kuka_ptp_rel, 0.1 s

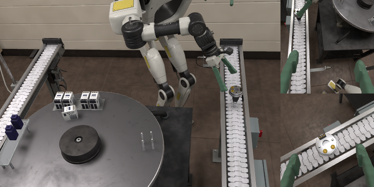R joints 117 35 -84 92 -70 -15 -61, 717 -185 152, 47 23 -85, 42 -91 -1, 124. L joints 132 39 -56 142 -74 13 -30, 395 57 355, 28 -62 -73, -85 -51 11, 124. Torso joints 479. Camera 1494 -1120 1203, -64 36 -68, 58 81 -11

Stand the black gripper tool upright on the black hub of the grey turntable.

R: PTP_REL {A1 0.02, A2 -0.08, A3 -0.01, A4 -0.04, A5 -0.03, A6 -0.02, A7 0.04}
L: PTP_REL {A1 -0.06, A2 0.13, A3 0.04, A4 0.03, A5 0.04, A6 0.04, A7 -0.09}
